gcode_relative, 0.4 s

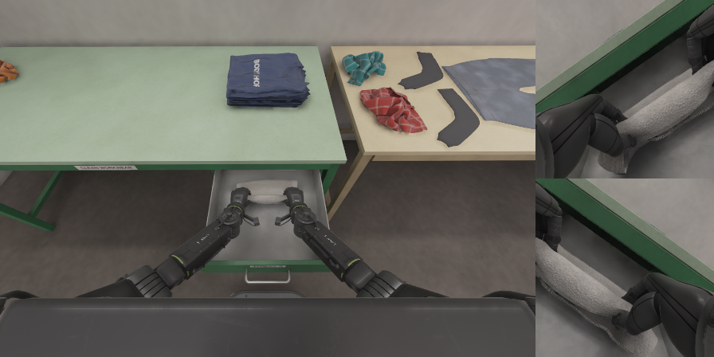R 520 -74 653, 40 17 -90, 91 1 41, 6, tips 14 26 104, 18 45 106, 2 44 105, -11 40 103, -24 40 92. L 519 78 653, 40 -17 -90, -91 0 -41, 6, tips 13 -27 104, 18 -46 106, 1 -45 105, -10 -40 102, -23 -40 92. Base. Head 0 57. Camera 122 0 1411, 54 0 -84, 0 -100 0

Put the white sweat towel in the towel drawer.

T1 G91 G1 X-9.5 Y0.5 Z7.8 A0.0 B0.4 C0.0 S0.4
T1 M100 (thumb) 0.1 2.2 -0.7
T2 G91 G1 X-9.7 Y-0.3 Z7.9 A0.0 B0.4 C-0.1 S0.4
